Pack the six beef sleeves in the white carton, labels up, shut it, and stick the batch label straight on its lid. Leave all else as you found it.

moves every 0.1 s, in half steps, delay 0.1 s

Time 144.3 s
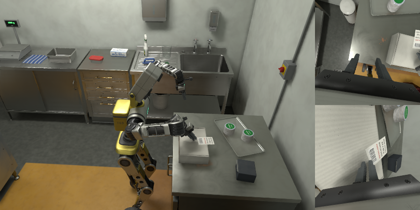C536 R570808562566574488574433496009e531731506 L556770642531595498494500400048e501732703

R500506500
R498494500
R492482501
R464482500e493480505
R440494501
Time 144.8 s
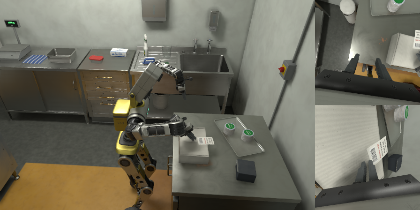C536 R567806562566574488574433496009e530729506 L556770642531595498494500400048e501732703

R452514502
R480526502
R498520500
R500506500
R500492500
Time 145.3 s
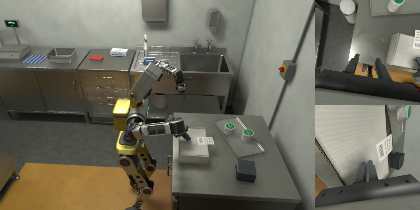C536 R560809562567573488574432496008e532730508 L556770642531595498494500400048e501732703

R498476500
R498448500
R496432500
R496450500
hold
